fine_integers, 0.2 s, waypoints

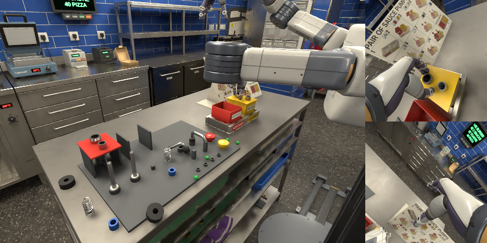R 623 -125 445, 0 0 -100, 100 0 0, 96, tips 15 -12 123, 21 106 124, 4 106 125, -13 107 122, -28 104 102. L 459 -99 118, -3 -3 -100, -54 84 -1, 47, tips 15 -15 124, 24 -77 125, 7 -78 125, -10 -41 62, -22 -40 56. Base. Camera 233 792 421, 46 -77 -45, -86 -51 0
62289,-12517,44476,-22206,-22218,2,9600,1495,-1202,12307,2111,10563,12425,395,10632,12533,-1255,10667,12163,-2809,10437,10222,45866,-9883,11847,8737,-29810,289,4743,1495,-1512,12387,2365,-7719,12499,667,-7792,12475,-980,-4080,6243,-2159,-3981,5635,0,0,0

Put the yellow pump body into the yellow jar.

62289,-12470,44471,-22206,-22219,3,9600,1492,-1200,12307,2112,10562,12425,393,10631,12533,-1256,10666,12164,-2810,10436,10223,45931,-9913,11876,8698,-29794,220,4818,1512,-1557,12468,2365,-7819,12499,664,-7803,12548,-983,-4092,6477,-2159,-3981,5835,20,71,-1
